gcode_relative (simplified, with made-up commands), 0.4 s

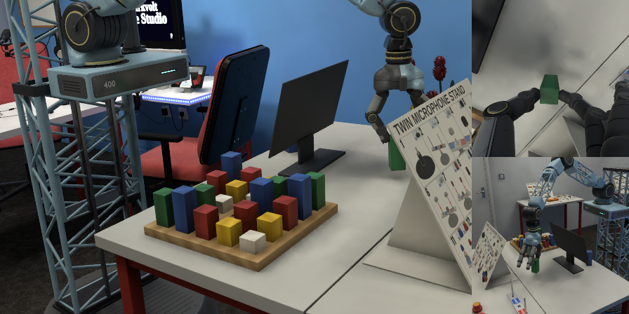R 804 326 916, 0 1 -100, 80 61 1, 30, tips 0 -30 175, 30 119 162, 0 24 177, -30 119 161. Camera 1394 -862 1302, -66 68 -31, 73 67 -7

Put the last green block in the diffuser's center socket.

G91 G1 X-50.3 Y-65.7 Z39.8 A1.4 B-0.3 C10.8 S14.9
M100 (thumb) 0.0 1.1 -0.2
M100 (index) 0.0 -10.5 6.8
M100 (ring) 0.0 -11.1 7.1
